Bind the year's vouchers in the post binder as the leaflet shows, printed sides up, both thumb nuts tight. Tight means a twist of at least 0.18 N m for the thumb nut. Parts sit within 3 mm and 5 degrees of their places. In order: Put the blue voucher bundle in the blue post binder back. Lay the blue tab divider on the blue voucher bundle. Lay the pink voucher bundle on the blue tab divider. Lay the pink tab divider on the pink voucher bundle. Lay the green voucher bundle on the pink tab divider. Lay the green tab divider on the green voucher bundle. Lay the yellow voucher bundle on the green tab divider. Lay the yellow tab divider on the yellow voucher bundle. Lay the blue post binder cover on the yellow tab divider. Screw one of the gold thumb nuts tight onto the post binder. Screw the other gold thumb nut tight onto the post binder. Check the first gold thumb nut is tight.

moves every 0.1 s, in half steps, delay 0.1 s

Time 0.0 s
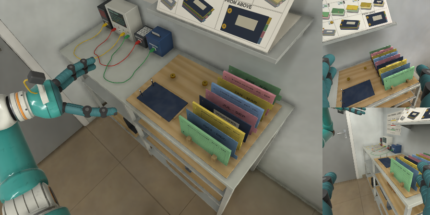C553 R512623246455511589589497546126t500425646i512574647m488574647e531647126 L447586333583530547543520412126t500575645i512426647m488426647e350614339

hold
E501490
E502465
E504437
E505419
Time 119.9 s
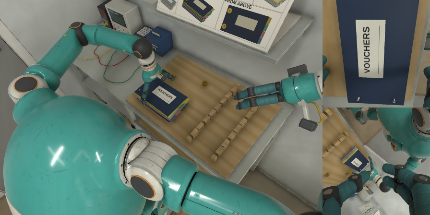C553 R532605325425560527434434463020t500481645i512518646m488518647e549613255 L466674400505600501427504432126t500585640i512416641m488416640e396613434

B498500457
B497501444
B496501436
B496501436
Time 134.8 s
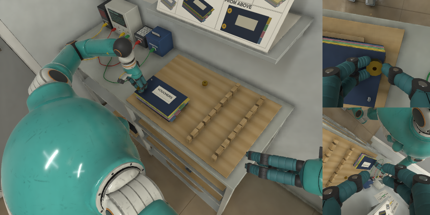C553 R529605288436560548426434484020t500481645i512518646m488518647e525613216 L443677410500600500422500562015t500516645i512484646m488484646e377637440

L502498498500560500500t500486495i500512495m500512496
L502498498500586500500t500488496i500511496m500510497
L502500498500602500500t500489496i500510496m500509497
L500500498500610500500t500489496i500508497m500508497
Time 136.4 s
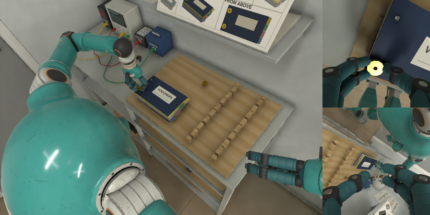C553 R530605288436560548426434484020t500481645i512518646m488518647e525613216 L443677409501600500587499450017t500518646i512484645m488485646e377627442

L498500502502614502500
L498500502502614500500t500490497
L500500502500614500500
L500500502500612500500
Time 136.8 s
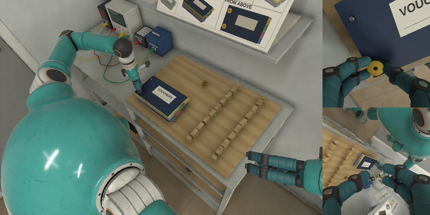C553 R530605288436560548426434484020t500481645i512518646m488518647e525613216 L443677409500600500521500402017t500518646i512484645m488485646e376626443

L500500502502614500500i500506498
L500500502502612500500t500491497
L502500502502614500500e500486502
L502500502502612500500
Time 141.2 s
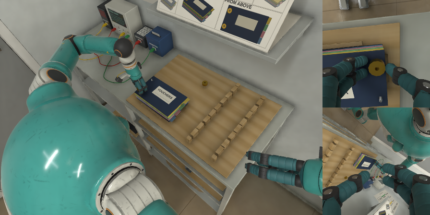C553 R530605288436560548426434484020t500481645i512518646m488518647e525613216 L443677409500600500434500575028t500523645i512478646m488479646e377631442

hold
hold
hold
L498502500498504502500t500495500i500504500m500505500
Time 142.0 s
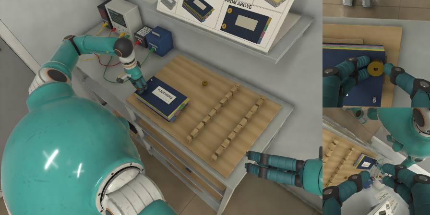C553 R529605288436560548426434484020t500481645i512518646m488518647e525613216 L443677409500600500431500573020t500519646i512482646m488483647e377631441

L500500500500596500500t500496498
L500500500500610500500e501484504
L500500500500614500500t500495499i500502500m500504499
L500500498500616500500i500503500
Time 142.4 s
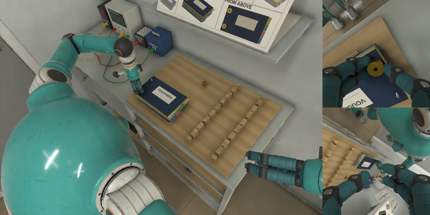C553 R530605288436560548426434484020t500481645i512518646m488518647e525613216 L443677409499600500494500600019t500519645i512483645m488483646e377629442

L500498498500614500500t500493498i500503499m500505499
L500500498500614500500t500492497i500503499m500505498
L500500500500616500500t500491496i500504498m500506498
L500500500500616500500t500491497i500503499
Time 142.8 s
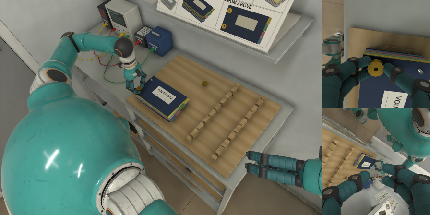C553 R530605288436560548426434484020t500481645i512518646m488518647e525613216 L443677409499600500571501570018t500519645i512484645m488484646e377628442

L498500498500614500500
L498500498500616500500
L498500500500614500500e496484503
L498500500500614500500
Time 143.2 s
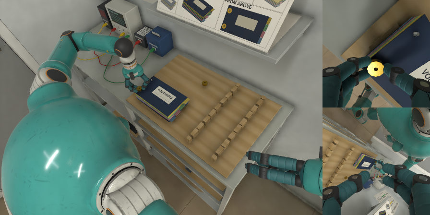C553 R530605288436560548426434484020t500481645i512518646m488518647e525613216 L443677409499600500600501492017t500519645i512484645m488484646e377627443

L498500500500614500500
L498500500500616500500
L498500500500616500500
L498500500500614500500
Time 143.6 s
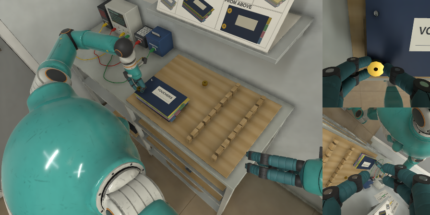C553 R530605288436560548426434484020t500481645i512518646m488518647e525613216 L443677409499600500560500420017t500519645i512484645m488484646e377624443

L498500502500614500500
L498500502500616500500
L498500502500616500500
L498500502500616498500
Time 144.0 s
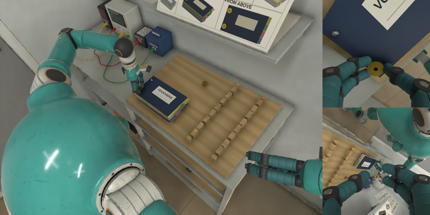C553 R530605288436560548426434484020t500481645i512518646m488518647e525613216 L443677409499600500480499402017t500518645i512484645m488484646e377623443

L500500502500614498500e498486500
L500500502502614500500
L500500502502616500500
L500500502500614500500
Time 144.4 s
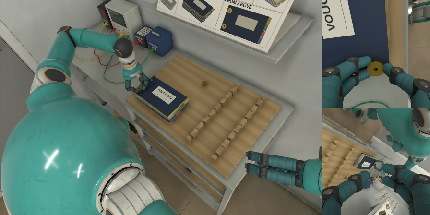C553 R529605288436560548426434484020t500481645i512518646m488518647e525613216 L443677409500600500413500451017t500518645i512484645m488484646e377621443

L500500502500610500500
L502500502500602500500
L502500500500582500500
L502500500500550500500t500492497i500504499
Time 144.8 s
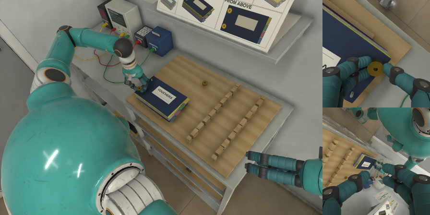C553 R529605288436560548426434484020t500481645i512518646m488518647e525613216 L443677409500600500403500526017t500518645i512484645m488484646e376621443

hold
hold
hold
L502498500500480500500t500496498i500502499m500502499
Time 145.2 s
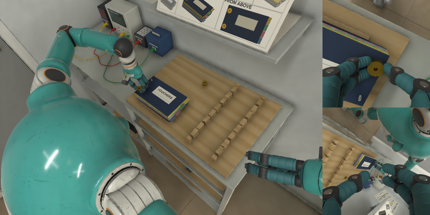C553 R529605288436560548426434484020t500481645i512518646m488518647e525613216 L443677409499600500408500540017t500518645i512484645m488484646e377620443

L502498500500456498500t500499500i500499500m500501500
L502498500500424498500t500501500i500498500m500498500
L502498500500400500500t500502500i500497500m500497500
L500500500500388500500i500497500e502500500
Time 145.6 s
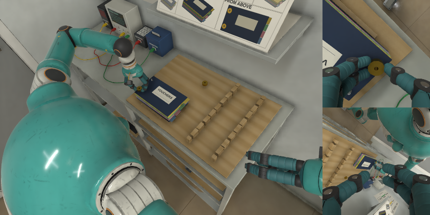C553 R529605288436560548426434484020t500481645i512518646m488518647e525613216 L443677409500600500400500499021t500521646i512483646m488483646e376621443

L500500500500386500500
L500500500498386500500t500500499i500499500m500499500
L500502500498386500500
L500500500500386500500
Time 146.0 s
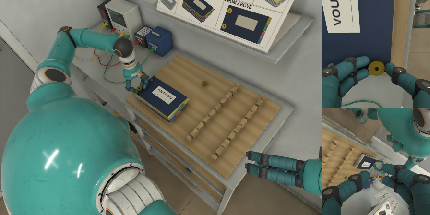C553 R530605288436560548426434484020t500481645i512518646m488518647e525613216 L443677409500600500434500425024t500522645i512481646m488481646e376622443

L500500500500386500500
L500500500500386500500
L500500500500388500500i500499500m500499500
L500500500500386500500t500500501i500498501e500500500
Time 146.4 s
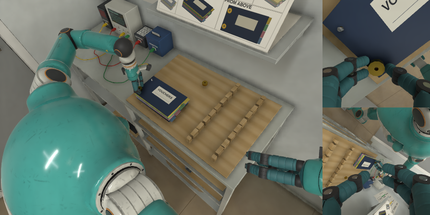C553 R529605288436560548426434484020t500481645i512518646m488518647e525613216 L443677409500600500512500401024t500522645i512481646m488480646e377623443

L500500500500386500500
L500500500500388500500m500499501
L500500500498386500500
L500500500500386500500t500501500i500499500
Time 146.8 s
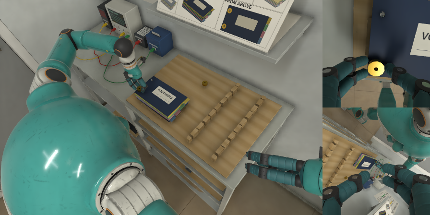C553 R530605288436560548426434484020t500481645i512518646m488518647e525613216 L443677409500600500582500443026t500522646i512479646m488479646e377624443

L500500498500386500500
L500500498500388498500
L500500500500386500500
L500500500498386500500e502502500
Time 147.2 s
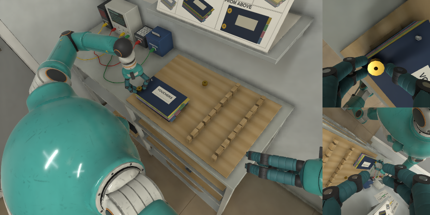C553 R530605288436560548426434484020t500481645i512518646m488518647e525613216 L443677409500600500597500523027t500523646i512478646m488479647e376626442

L500500500498386500500
L500500500500386500500
L500500500500386500500
L500500500500388500500
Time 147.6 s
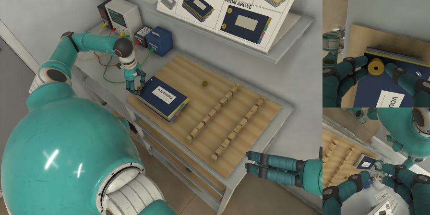C553 R529605288436560548426434484020t500481645i512518646m488518647e525613216 L443677409500600500546500589028t500523646i512478646m488479647e377628442

L500500500500386500500
L500500500498386500500
L500500500498390500500
L500500500500400500500
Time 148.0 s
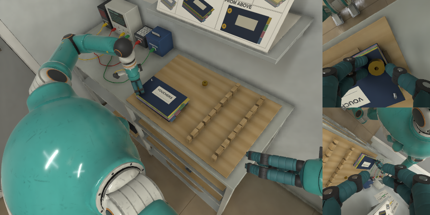C553 R530605288436560548426434484020t500481645i512518646m488518647e525613216 L443677409500600500465500594028t500523646i512478646m488479647e377630442

L500500502500416500500
L500500500500450500500
hold
hold
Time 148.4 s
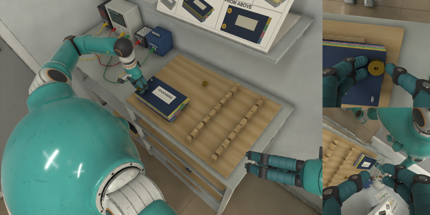C553 R529605288436560548426434484020t500481645i512518646m488518647e525613216 L443677409500600500425500566028t500523646i512478646m488479647e377632441

hold
L500502500500504500500t500495500i500505500m500505500
L500502502500510500500
L498500500500518500500t500495500
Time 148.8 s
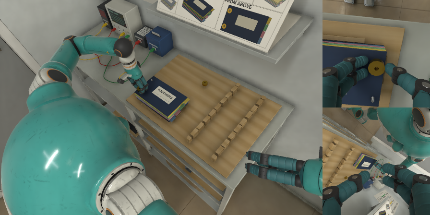C553 R529605288436560548426434484020t500481645i512518646m488518647e525613216 L443677409500600500426500567024t500521646i512480646m488481647e377632441

L500500500500530500500t500498499i500500499m500501499
L500500500500562500500t500495497i500502498m500503498
L500500500500594500500t500491496i500505498m500506497e499484504
L500500500500610500500t500493497i500504499m500504498
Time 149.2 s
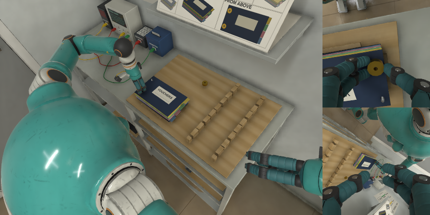C553 R529605288436560548426434484020t500481645i512518646m488518647e525613216 L443677409500600500454500589019t500519645i512483645m488484646e377631442

L500498498500614500500t500494498m500504499
L500500498502614500500t500494498
L500500498502616500500t500492498i500504499m500505499
L500498500500616500500m500506498
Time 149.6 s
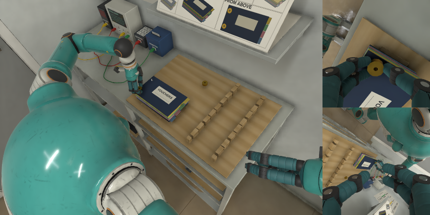C553 R530605288436560548426434484020t500481645i512518646m488518647e525613216 L443677409500600500536500593018t500519645i512484645m488484646e377629442

L500500500500614500500t500491497i500504499
L498500500500614500500i500505499m500506498
L498500500502616500500
L498500500502616500500e500488500
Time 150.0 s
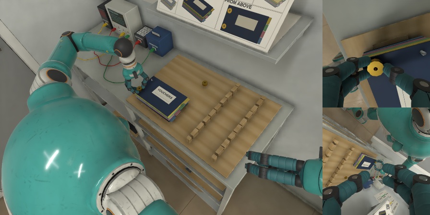C553 R530605288436560548426434484020t500481645i512518646m488518647e525613216 L443677409500600499594500534017t500518645i512484646m488484646e376627443

L498500500502612500500
L498500500500614500500
L498500502500616500500
L498500502502616500500
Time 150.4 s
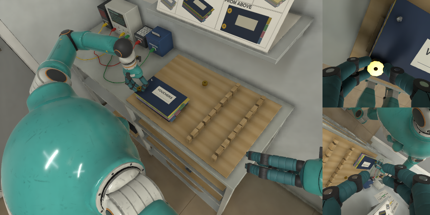C553 R530605288436560548426434484020t500481645i512518646m488518647e525613216 L443677409500600499588500452017t500518645i512484646m488485646e376625443

L498500502502614500500
L500500502502612500500e500488502
L500500502500614500500
L500500502500614500500
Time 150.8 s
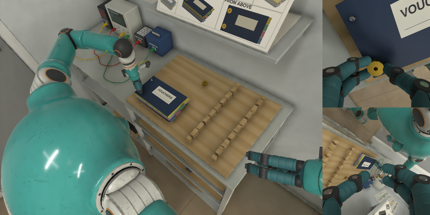C553 R529605288436560548426434484020t500481645i512518646m488518647e525613216 L443677409500600500522500402017t500518645i512484646m488485646e376624443

L500500502502614500500
L500500502502616500500
L500500502502614500500
L500500502500614500500
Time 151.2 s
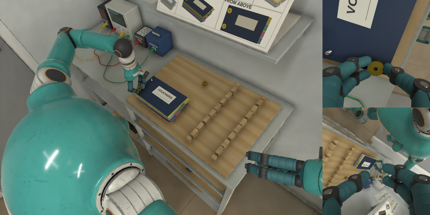C553 R529605288436560548426434484020t500481645i512518646m488518647e525613216 L443677409500600500441500420017t500518645i512484646m488485646e376622443

L502500502500614500500
L502500502500614500500e502488502
L502500500502612500500
L502500500502600500500
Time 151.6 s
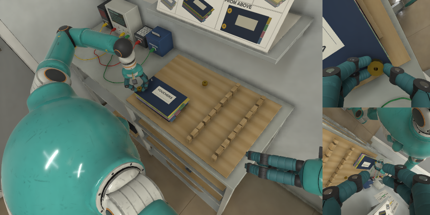C553 R529605288436560548426434484020t500481645i512518646m488518647e525613216 L443677409500600500400500491017t500518645i512484646m488485646e376621443

L502500500500582500500
L502500500500550500500
L502500500500518500500i500506498m500505499
hold
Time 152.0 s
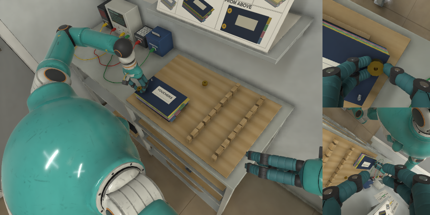C553 R529605288436560548426434484020t500481645i512518646m488518647e525613216 L443678409500600500408500539017t500518645i512484646m488485646e376620443

hold
L502500500500480500500t500496499i500503499m500503499
L502498500500456500500t500499500i500499500m500500499
L502498500500424500500t500501500i500498500m500498500
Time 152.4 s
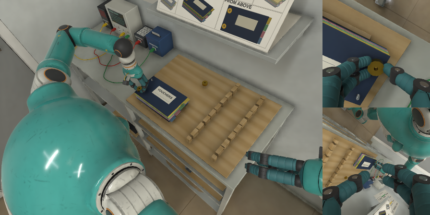C553 R529605288436560548426434484020t500481645i512518646m488518647e525613216 L443677409500600500405500530017t500519645i512484646m488485646e376620443

L502500500498400500500t500502500i500497500m500497500
L500500500498388500500t500502499i500497500m500497500
L500500498500388500500
L500500498500388500500e500500500
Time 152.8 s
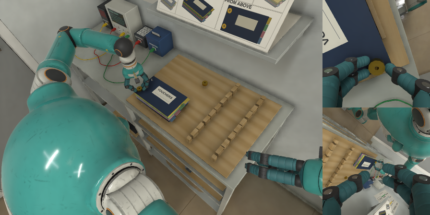C553 R529605288436560548426434484020t500481645i512518646m488518647e525613216 L443677410500600500409500458024t500522645i512481646m488482646e377621443

L500500500500388500500m500498500
L500500500500386500500i500499500
L500502500500386500500
L500500500500386500500m500499500
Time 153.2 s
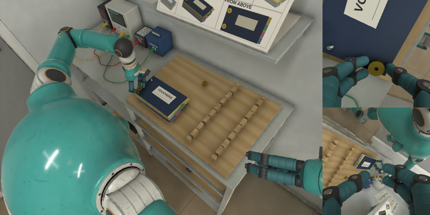C553 R529605288436560548426434484020t500481645i512518646m488518647e525613216 L443677409500600500470500404025t500522645i512480646m488480646e377622443

L500500500500386500500t500500501i500499501
L500500500500386500500
L500500500500386500500m500499500
L500500500500386498500i500499500e498500498
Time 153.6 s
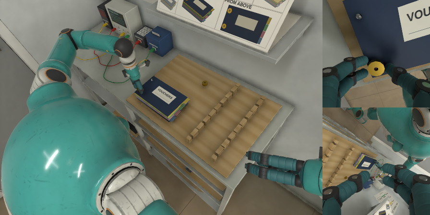C553 R529605288436560548426434484020t500481645i512518646m488518647e525613216 L443677409500600500552500414026t500522646i512479647m488479646e377624443

L500500500500386500500
L500500500498388500500
L500500500498386500500
L500500500500388500500
